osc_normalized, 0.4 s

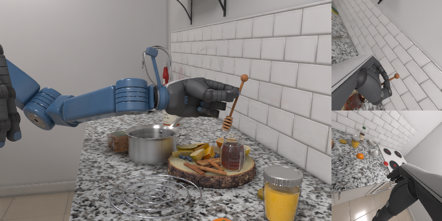R 760 69 239, 0 0 -100, 100 0 0, 136, tips 21 -15 175, 30 148 177, 6 149 178, -18 150 173, -40 147 146. L 986 600 236, 97 23 -7, 23 -97 2, 0, tips 24 -56 155, 26 -76 156, 9 -64 89, -15 -61 79, -31 -60 72. Camera 1264 -163 355, -54 82 -20, 83 55 0

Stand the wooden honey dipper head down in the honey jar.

[0.000, -0.001, 0.000, 0.000, 0.000, 0.000, -1.00, 0.000, 0.000, 0.000, 0.000, 0.000, 0.000, 0.000, 0.000, 0.000, 0.000, 0.000, 0.000, 0.000, 0.000, 0.000, 0.051, 0.023, 0.008, 0.008, -0.066, 0.008, 1.00, 0.000, 0.000, 0.000, 0.003, 0.008, -0.008, 0.000, 0.000, 0.000, 0.000, 0.000, 0.000, 0.000, 0.000, 0.000]
